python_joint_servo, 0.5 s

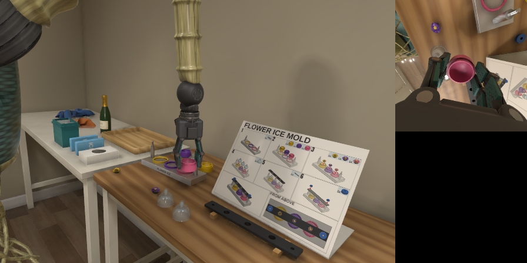R joints 135 12 -14 128 10 -5 -72, 529 -378 141, 1 -1 -100, 69 -72 1, 56. Torso joints 824. Base. Camera -172 -769 451, 86 44 -25, 47 -88 6
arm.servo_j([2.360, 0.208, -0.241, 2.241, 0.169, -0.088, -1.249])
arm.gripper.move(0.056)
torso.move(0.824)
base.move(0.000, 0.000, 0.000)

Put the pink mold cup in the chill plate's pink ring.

arm.servo_j([2.328, 0.079, -0.112, 2.114, 0.142, -0.201, -1.390])
arm.gripper.move(0.049)
